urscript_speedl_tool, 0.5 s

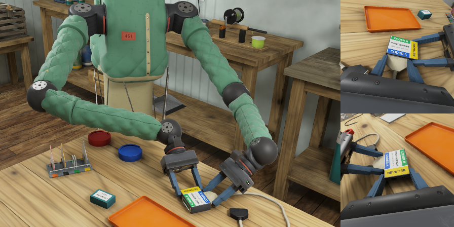R 85 758 1035, 33 57 -75, -91 -1 -40, 65. L 154 754 1004, -74 61 -30, -38 0 92, 53. Camera 777, 2 43 90, 100 -4 0

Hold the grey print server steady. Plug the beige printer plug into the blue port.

speedl(in_tool([0.001, 0.022, -0.001, -0.10, 0.00, 0.08]), a=5) # right
rq_move(128) # right
speedl(in_tool([-0.009, -0.001, -0.013, 0.00, -0.06, 0.00]), a=5) # left
rq_move(155) # left
